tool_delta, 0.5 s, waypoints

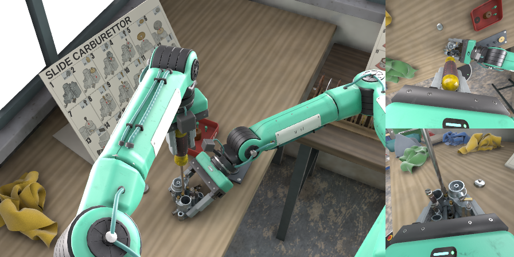R -33 1033 648, -74 46 -48, -54 0 84, 75. L -29 803 642, 5 100 -8, 88 0 47, 31. Base. Camera 1053, -1 76 65, 100 1 0

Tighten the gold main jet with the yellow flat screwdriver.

R500500500500500500490 L500499503501500500469 B500500500
